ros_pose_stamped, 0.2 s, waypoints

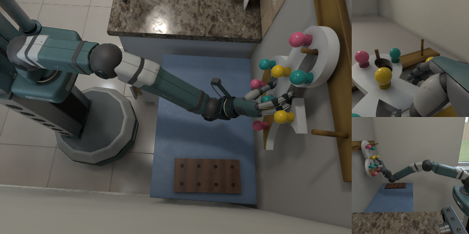R 870 -74 360, 77 47 44, 12 -78 62, 67, tips 15 4 124, 23 87 125, 6 86 125. Base. Camera 633 -366 895, -5 31 -95, 99 16 0
pose: {position: {x: 0.8696, y: -0.0735, z: 0.3596}, orientation: {x: 0.420, y: 0.322, z: 0.844, w: 0.088}}
gripper: {position: 0.0671}
thumb: {thumb_x: 0.0151, thumb_y: 0.0042, thumb_z: 0.1243}
index: {index_x: 0.0233, index_y: 0.0865, index_z: 0.1254}
middle: {middle_x: 0.0060, middle_y: 0.0861, middle_z: 0.1254}
base: {forward: 0.0000, left: 0.0000, turn_left: 0.000}

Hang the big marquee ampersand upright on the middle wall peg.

pose: {position: {x: 0.8644, y: -0.0720, z: 0.3600}, orientation: {x: 0.420, y: 0.322, z: 0.844, w: 0.088}}
gripper: {position: 0.0712}
thumb: {thumb_x: 0.0151, thumb_y: 0.0032, thumb_z: 0.1243}
index: {index_x: 0.0234, index_y: 0.0895, index_z: 0.1254}
middle: {middle_x: 0.0065, middle_y: 0.0901, middle_z: 0.1254}
